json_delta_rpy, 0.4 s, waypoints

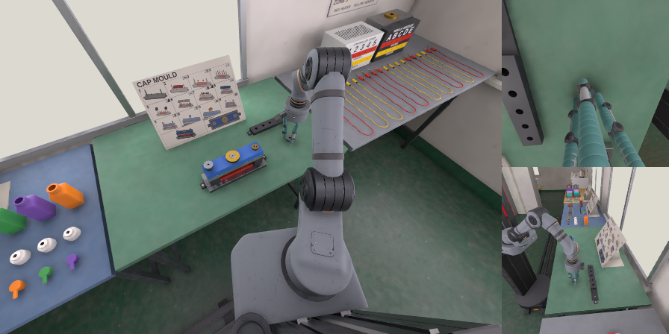R 621 -109 20, -1 0 -100, -43 -90 0, 33. Base. Head -8 57. Camera 10 159 743, 54 -7 -84, -13 -99 0

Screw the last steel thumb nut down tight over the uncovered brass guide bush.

{"arm": {"position": {"x": -7.4, "y": 13.8, "z": 49.2}, "rotation": {"roll": 0.0, "pitch": -0.2, "yaw": 2.5}, "grip": 0.22}}
